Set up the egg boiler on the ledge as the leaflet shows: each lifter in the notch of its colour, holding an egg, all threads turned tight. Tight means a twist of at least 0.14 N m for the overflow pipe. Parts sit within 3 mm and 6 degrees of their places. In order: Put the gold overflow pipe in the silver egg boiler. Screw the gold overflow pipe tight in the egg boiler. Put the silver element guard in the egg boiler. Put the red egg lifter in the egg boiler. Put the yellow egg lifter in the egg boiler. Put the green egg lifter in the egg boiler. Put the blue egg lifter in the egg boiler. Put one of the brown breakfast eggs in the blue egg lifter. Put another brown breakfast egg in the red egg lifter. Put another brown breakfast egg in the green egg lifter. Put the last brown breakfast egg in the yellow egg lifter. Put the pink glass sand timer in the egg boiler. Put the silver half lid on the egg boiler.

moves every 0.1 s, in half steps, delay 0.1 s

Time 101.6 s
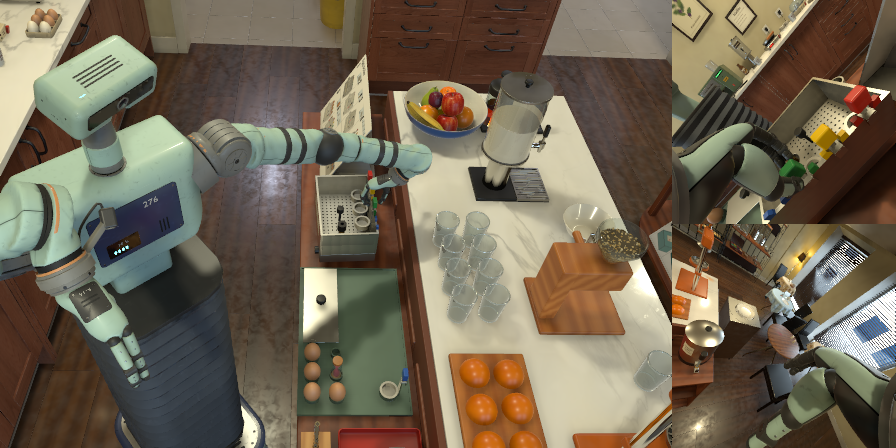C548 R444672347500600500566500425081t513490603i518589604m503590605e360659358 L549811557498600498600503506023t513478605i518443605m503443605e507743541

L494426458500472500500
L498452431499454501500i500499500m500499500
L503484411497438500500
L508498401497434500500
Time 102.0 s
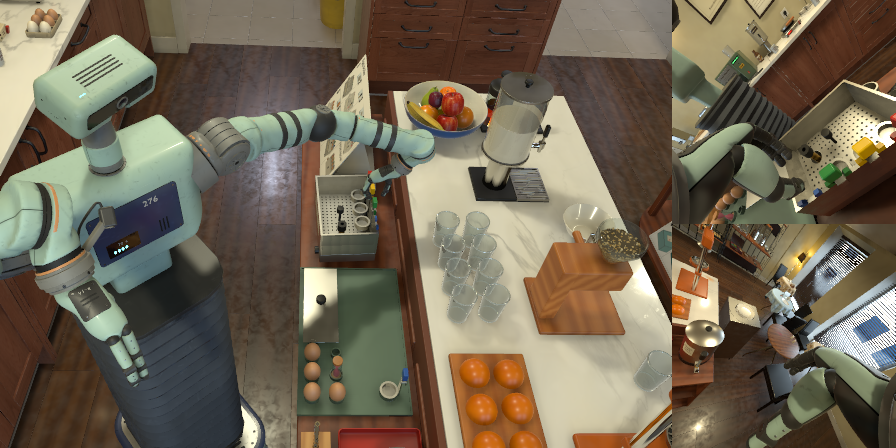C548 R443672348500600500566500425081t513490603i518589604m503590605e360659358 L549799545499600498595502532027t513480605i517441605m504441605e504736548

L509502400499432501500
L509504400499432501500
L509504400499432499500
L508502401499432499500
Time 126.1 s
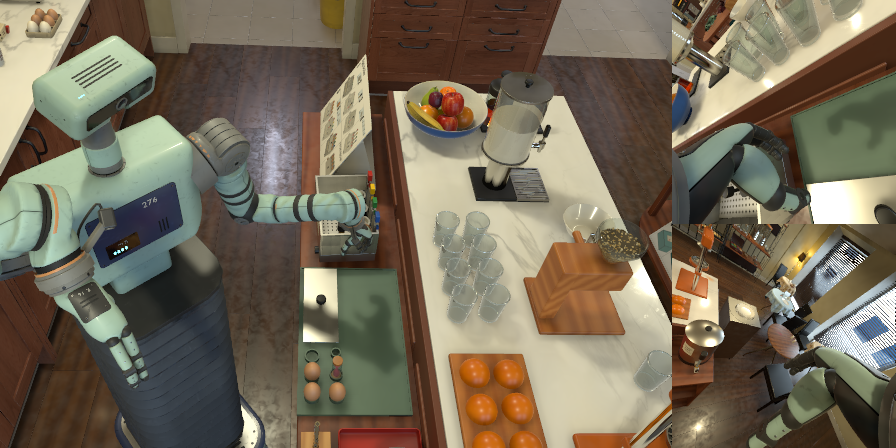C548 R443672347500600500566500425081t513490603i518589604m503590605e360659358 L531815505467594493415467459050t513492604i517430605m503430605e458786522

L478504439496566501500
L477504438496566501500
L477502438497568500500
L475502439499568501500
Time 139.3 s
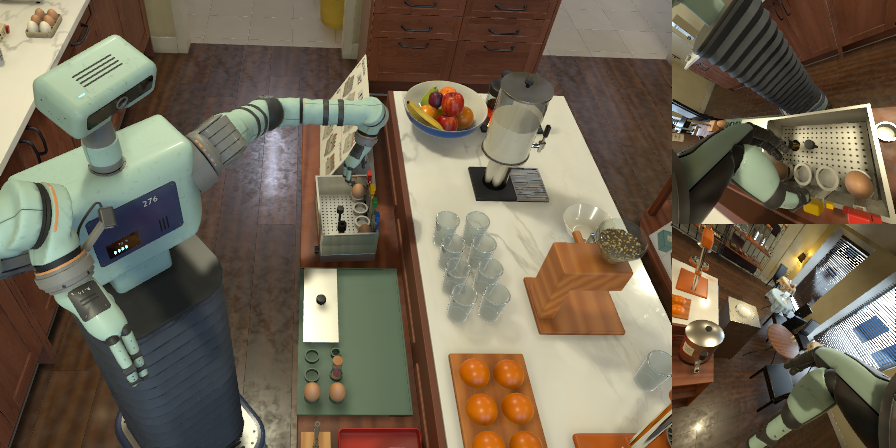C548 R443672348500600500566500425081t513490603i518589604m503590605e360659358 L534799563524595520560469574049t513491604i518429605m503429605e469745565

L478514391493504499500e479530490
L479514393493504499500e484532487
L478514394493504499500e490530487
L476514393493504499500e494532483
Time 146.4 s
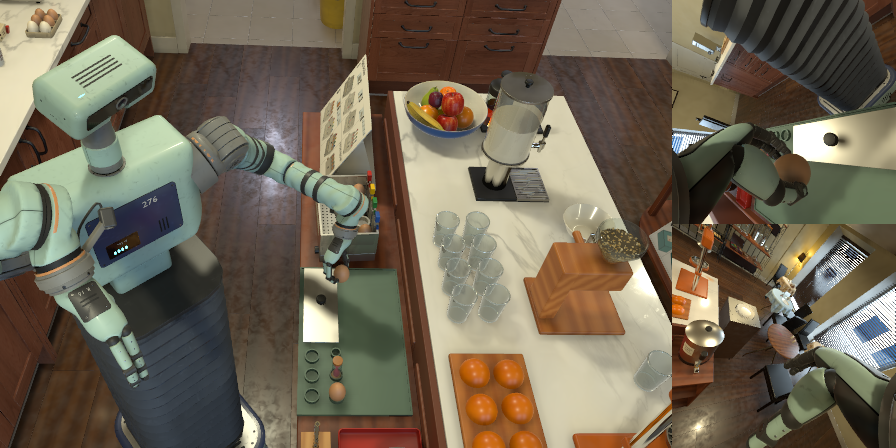C548 R444672347500600500566500425081t513490603i518589604m503590605e360659358 L525814497532595496563482576036t513485605i518437605m503436605e466765552

L523476602500496500500
L523476602501496499500
L523478602503496500500
L523476602501496501500
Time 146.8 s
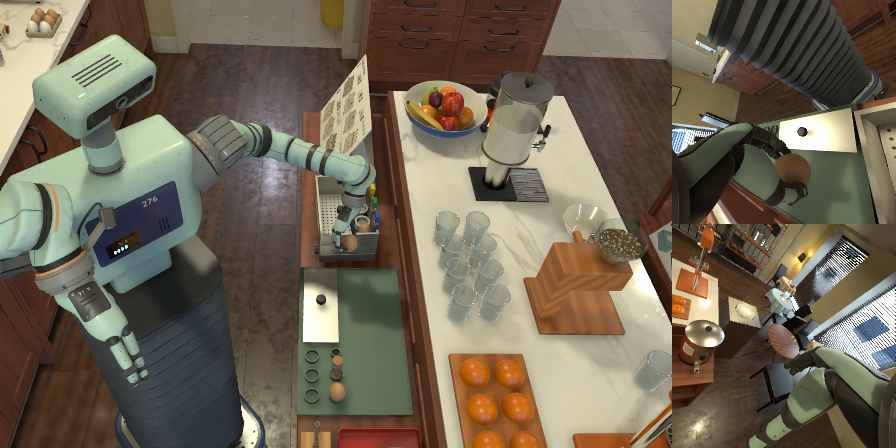C548 R444672348500600500566500425081t513490603i518589604m503590605e360659358 L530809519532595497561482577036t513485605i518437605m503436605e465757559

L523478602500496500500e506474517
L523482602501496499500e511478511
L522498595503496500500e518486504
L519518586503496500500
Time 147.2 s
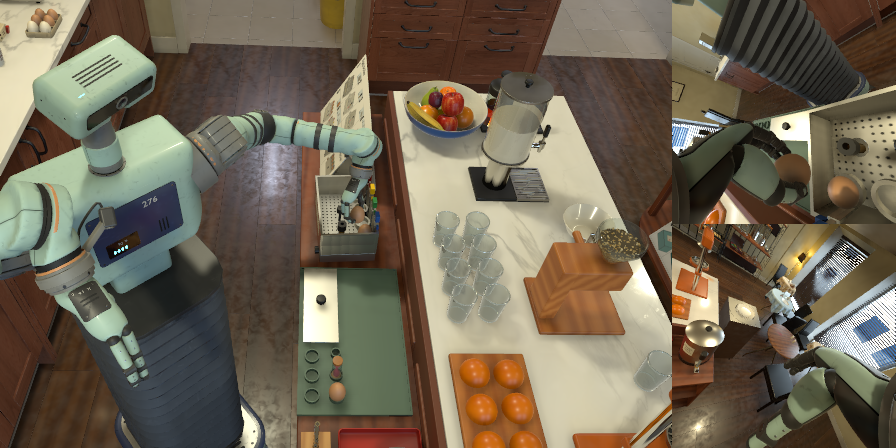C548 R444672348500600500566500425081t513490603i518589604m503590605e360659358 L536805542531595497559483579036t513485605i518437605m503436605e468751562

L515544565503496500500
L509562542
L503560520
L499548504
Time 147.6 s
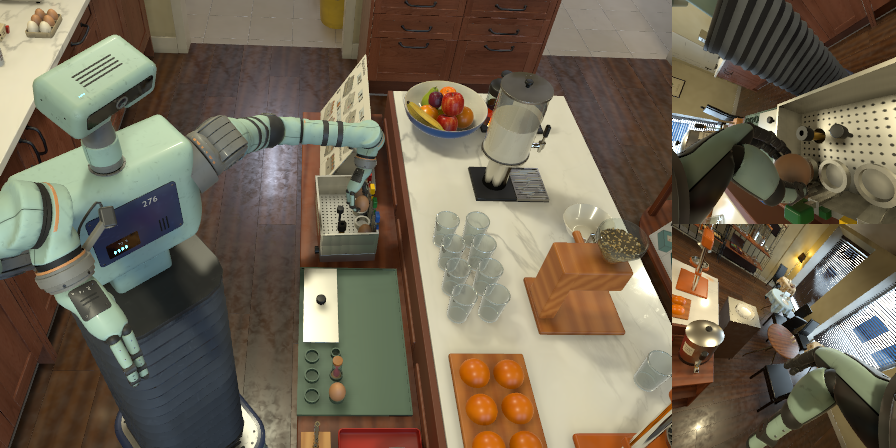C548 R444672348500600500566500425081t513490603i518589604m503590605e360659358 L539816555531595498557484580036t513485605i518437605m503436605e473756557

L497526497
L497506497
hold
hold
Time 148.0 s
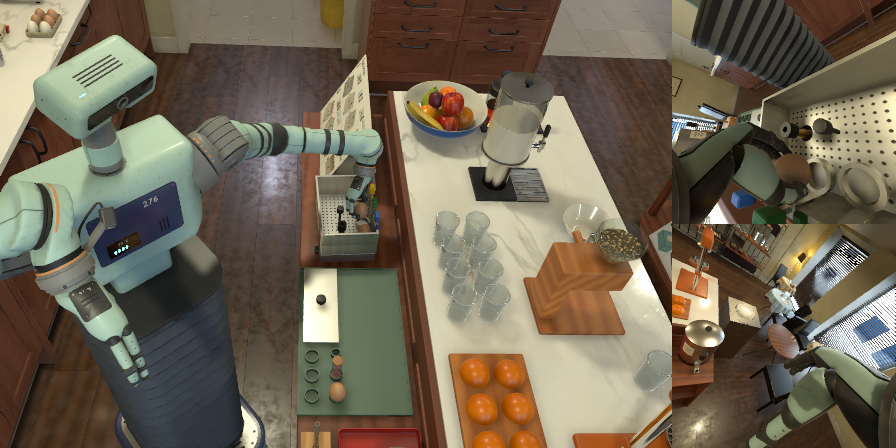C548 R444672348500600500566500425081t513490603i518589604m503590605e360659358 L539822556531595499557483580036t513485605i518437605m503436605e474758556

L504512501
L510526501
L510528501
L506526500
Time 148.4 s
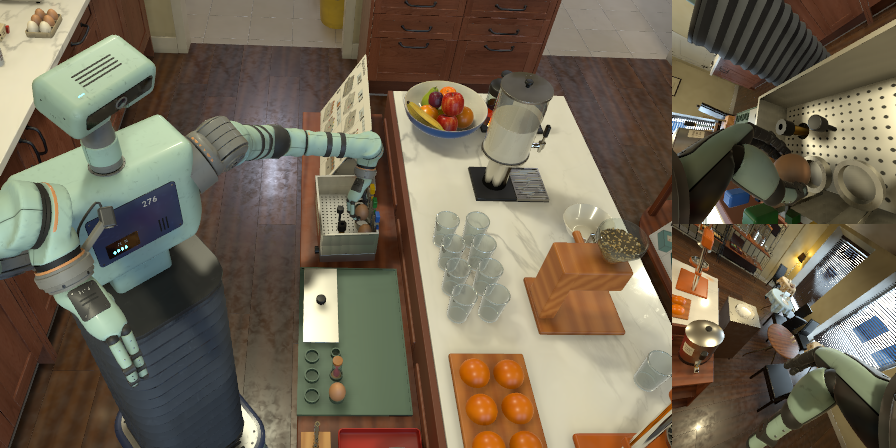C548 R444672348500600500566500425081t513490603i518589604m503590605e360659358 L541826556531595499557483580036t513485605i518437605m503436605e478759553

L501520499
L499514499
L497508500
hold
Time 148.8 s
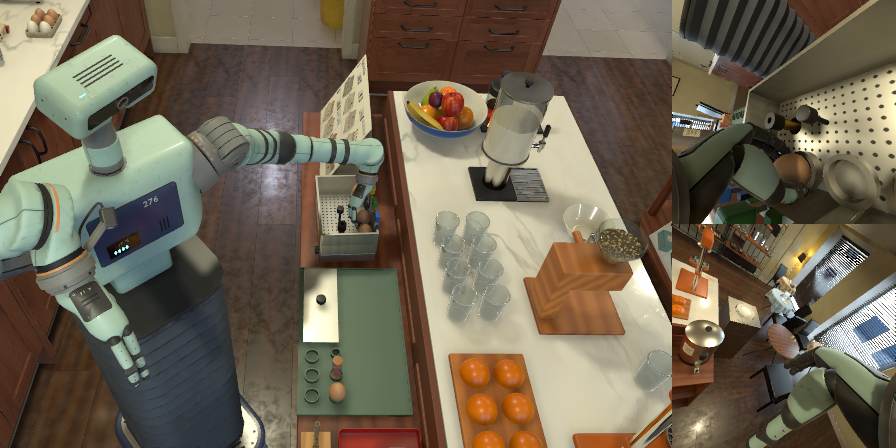C548 R444672347500600500566500425081t513490603i518589604m503590605e360659358 L541831556531595499557483580036t513485605i518437605m503436605e480761551

hold
hold
Lt500491499i499505500m500503500
Lt500497500i500502500m500501500
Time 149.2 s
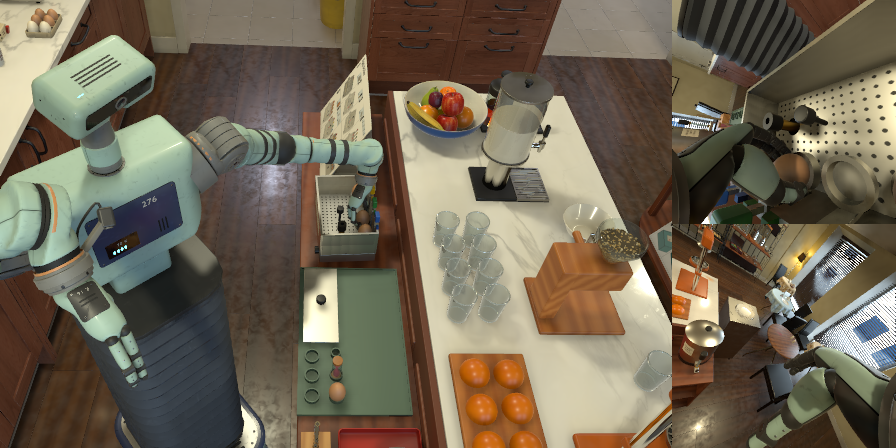C548 R443672348500600500566500425081t513490603i518589604m503590605e360659358 L541831556531595499557482580036t513485605i518437605m503436605e480761551

Lt500501500i500499500m500499500
Lt500501500m500499500
Lt500502500i500498500m500498500
Lt500502500i500498500m500497500
Lt500504500i500496500m500496500
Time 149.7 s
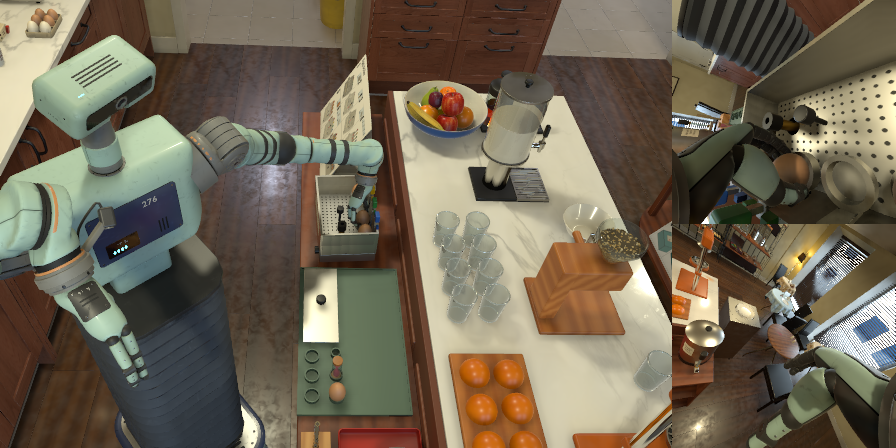C548 R444672348500600500566500425081t513490603i518589604m503590605e360659358 L541831556531595499557482580041t513487605i518434605m503434605e480761550

Lt500503500m500498500
Li500498500
hold
hold
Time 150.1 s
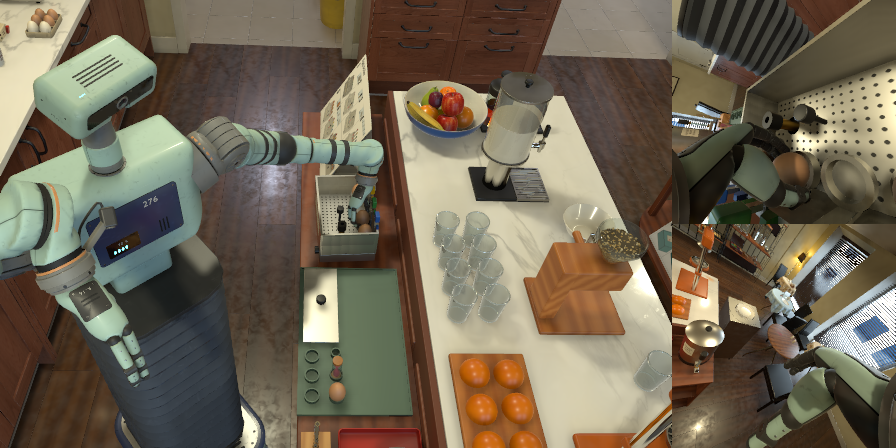C548 R444672348500600500566500425081t513490603i518589604m503590605e360659358 L541831556531595499557482580046t513490605i518431605m503431605e480761550

Li499500500
L499496501
hold
L500496500
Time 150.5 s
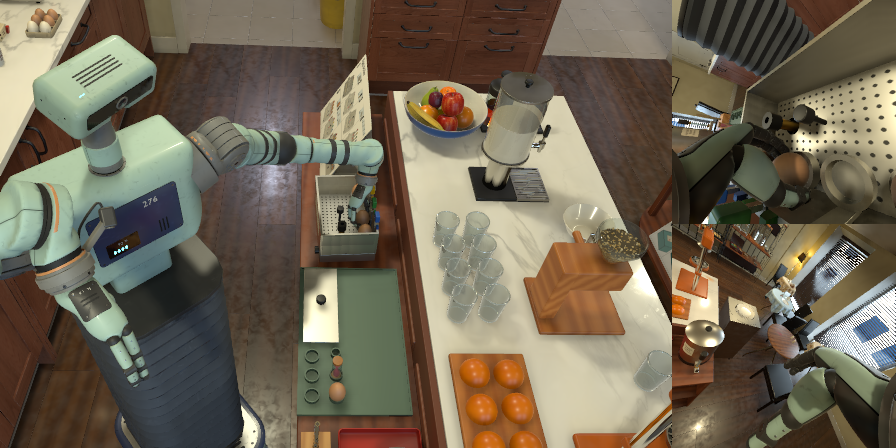C548 R444672348500600500566500425081t513490603i518589604m503590605e360659358 L541831557531595499557482580047t513491605i518431605m503431605e480761550

hold
hold
hold
hold
L494474497
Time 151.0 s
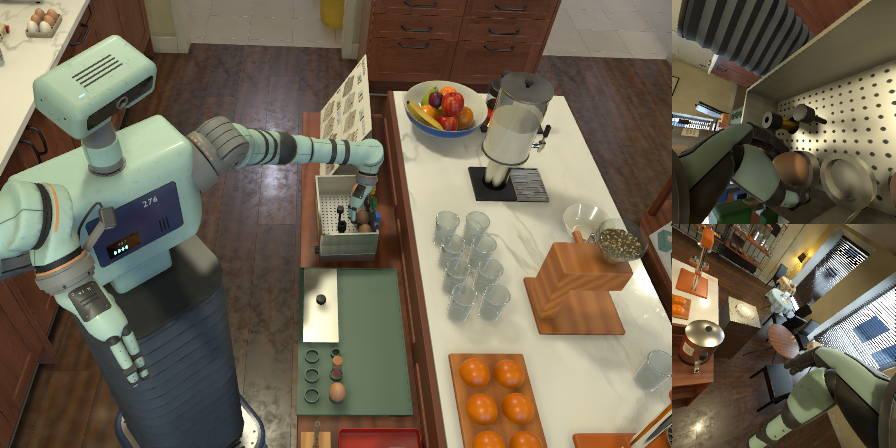C548 R444672348500600500566500425081t513490603i518589604m503590605e360659358 L542831557531595499557482580047t513491605i517431605m503431605e480761550

L493448496t499501500i500498500m500498500
L491428497
L494414497
L497406494t500501500
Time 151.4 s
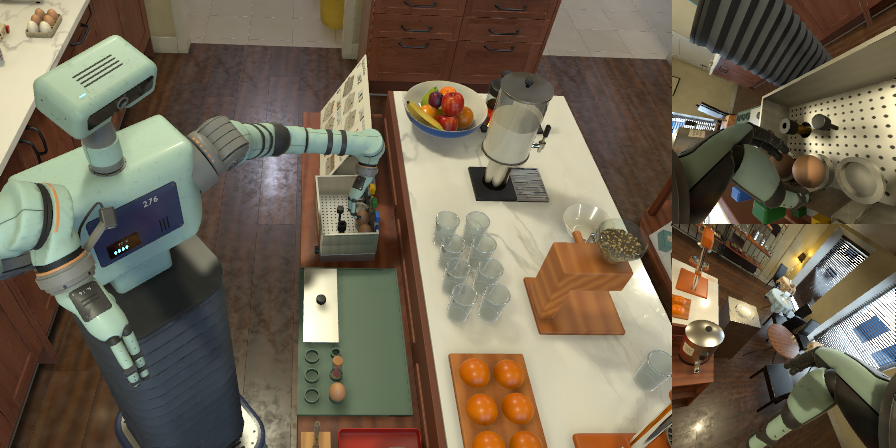C548 R444672348500600500566500425081t513490603i518589604m503590605e360659358 L541817556531595500557482580049t513491605i518430605m503430605e474755557

L496408484
L493426456497502500500
L489448425
L486476405499504501500e489508500
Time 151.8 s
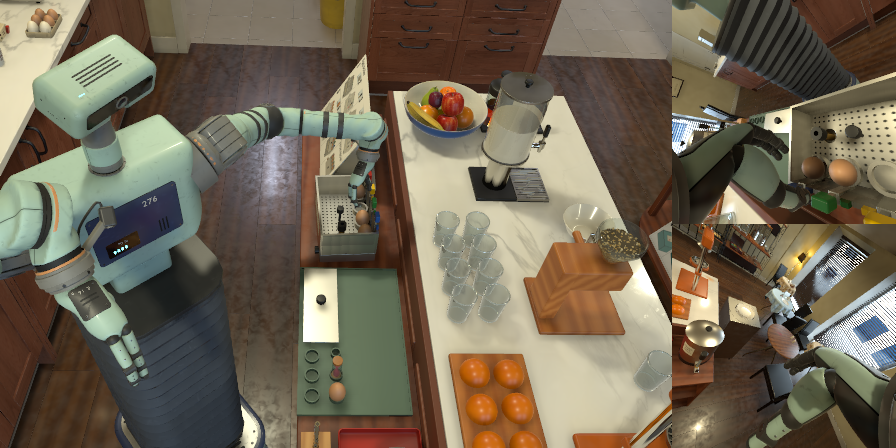C548 R444672348500600500566500425081t513490603i518589604m503590605e360659358 L539801547531595499557482580050t513492605i518429605m503429605e470748563

L485498395
L484510391497504500500
L484514391499506499500
L484516391
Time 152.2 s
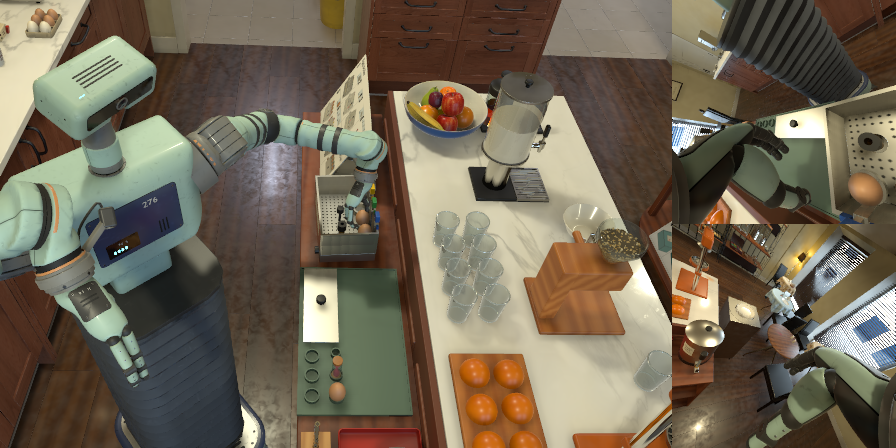C548 R444672348500600500566500425081t513490603i518589604m503590605e360659358 L536803524532595499560481578050t513492605i518429605m503429605e470753560

L484516391497504500500
L484514391497504500500e517538466
L485514393499504499500
L485516393499504499500
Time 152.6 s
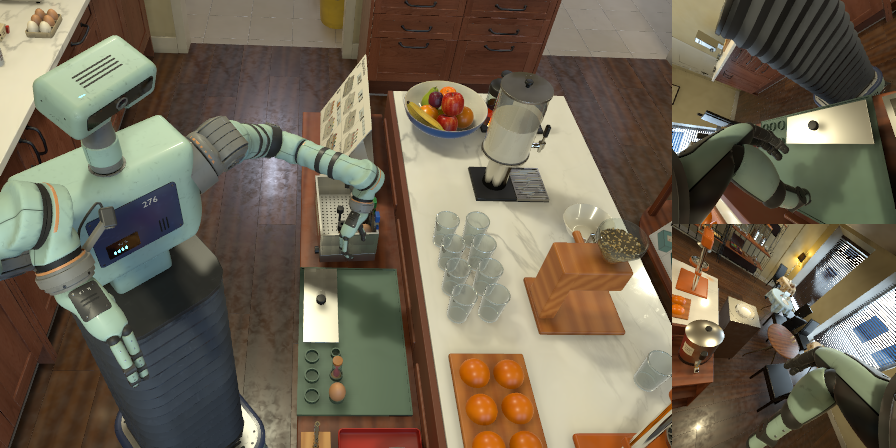C548 R444672348500600500566500425081t513490603i518589604m503590605e360659358 L533807500532595497562481576050t513492605i518429605m503429605e474761553

L482516393497504500500
L484514394499504499500e529538450
L484514394499504499500e529540442
L484516394500504500500e529536439
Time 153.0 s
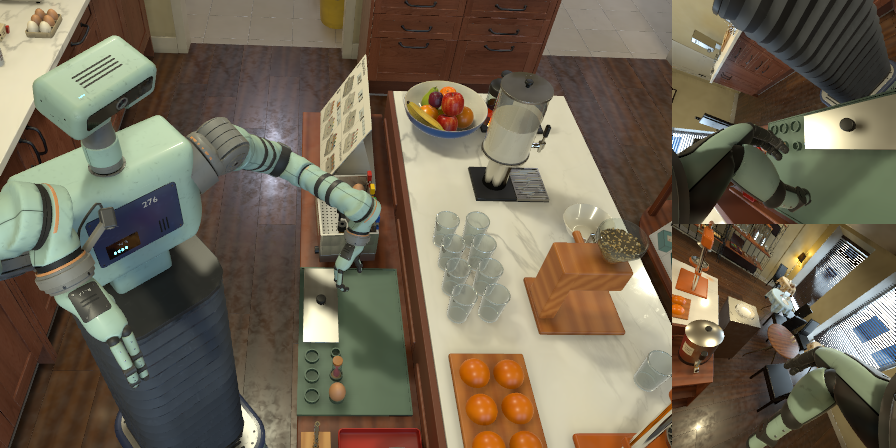C548 R444672347500600500566500425081t513490603i518589604m503590605e360659358 L530812477532595496564481574050t513492605i518429605m503429605e480769542

L484516394497504500500e529534433
L484514394497504500500e525532429
L482514395499504499500e523530425
L484514397499504499500e519528421
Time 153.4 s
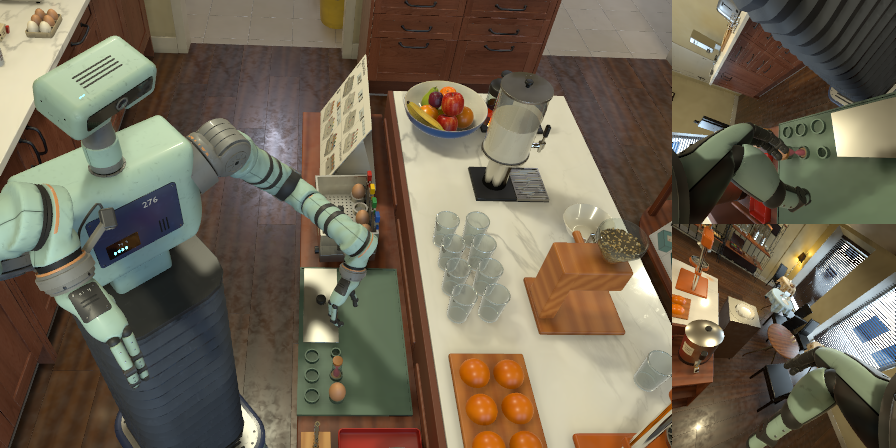C548 R444672347500600500566500425081t513490603i518589604m503590605e360659358 L527816453532595495567481572050t513492605i518429605m503429605e487776527

L484516397499504499500e516526415
L484516397499504499500e515522414
L484518400499504499500e509518414
L485534415499504499500
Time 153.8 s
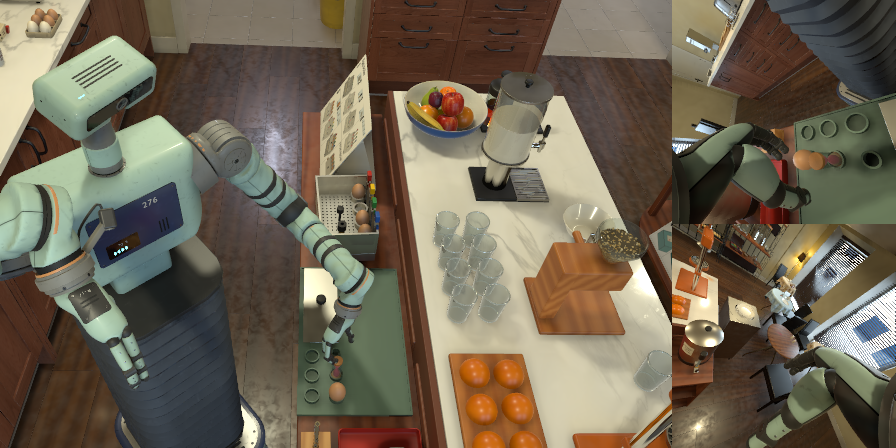C548 R444672347500600500566500425081t513490603i518589604m503590605e360659358 L524820430532594494569481570050t513492605i518429605m503429605e490781508

L487550434
L493554462499502499500
L496546487
L497524500
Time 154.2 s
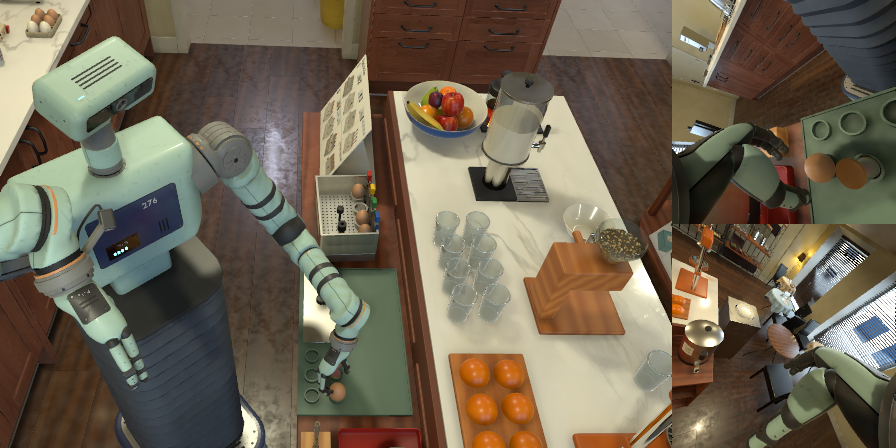C548 R444672347500600500566500425081t513490603i518589604m503590605e360659358 L522832419532594493570481569050t513492605i518429605m503429605e488783498

L499506504
hold
hold
L500472506t500498500i500502500m500502500
